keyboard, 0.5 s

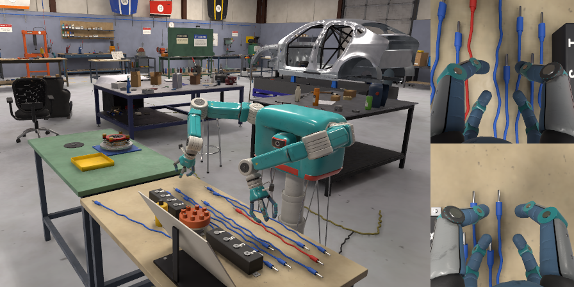R -158 680 1815, -31 85 42, 93 37 -6, 47, tips 0 -31 123, 30 0 123, 0 30 123, -30 0 123. L 217 682 1325, 32 85 -42, -19 -37 -91, 47, tips 0 30 123, 30 0 123, 0 -30 123, -30 0 123. Base. Camera 803, 1 28 96, 100 -2 0

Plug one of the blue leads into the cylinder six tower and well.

R> a11 f55 s5 L> a9 f55 s4 x1
